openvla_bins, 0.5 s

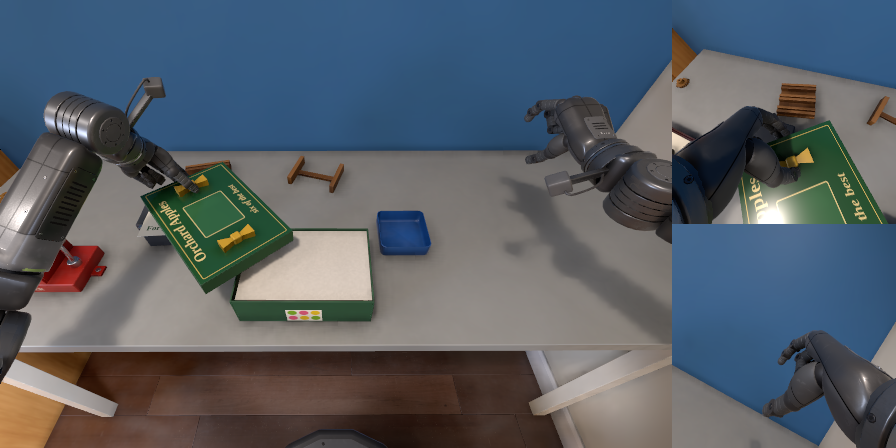R 359 -172 567, -8 -17 98, -6 -98 -18, 46, tips 15 -7 124, 21 68 125, 5 41 64, -10 38 59, -22 37 54. L -307 -86 640, 46 52 72, 65 36 -67, 49, tips 15 -11 124, 23 -74 125, 6 -76 125, -10 -43 56, -22 -42 51. Base. Head 0 46. Camera 572, 0 -66 -75

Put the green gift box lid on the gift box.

128 128 128 128 128 128 122 128 128 128 128 128 128 128 128 128 128 128 128 128 128 128 195 142 102 126 199 211 90 128 128 128 128 128 128 128 128 128 128 128 128 128 128 128 128 128 128 128 128
